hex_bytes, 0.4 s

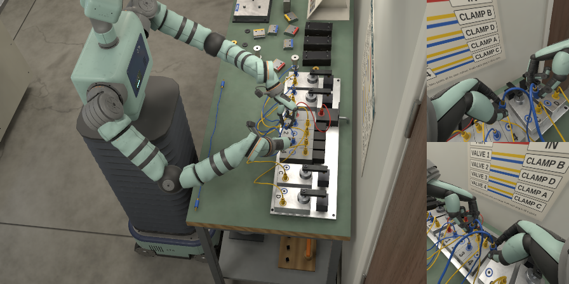R 46 1412 999, -3 85 53, 100 2 2, 2, tips 12 30 105, 13 52 106, 5 38 53. L 72 1414 1078, -16 85 -49, -96 -3 27, 2, tips 13 -30 104, 13 -51 105, 6 -38 53. Base. Camera 1615, -11 80 59, 99 13 0

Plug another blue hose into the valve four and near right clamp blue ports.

65F907AD2809A1B7BFFFF80080080080080080080080080074C6E8B727E6A13825FFF800800800800800800800800800800800800
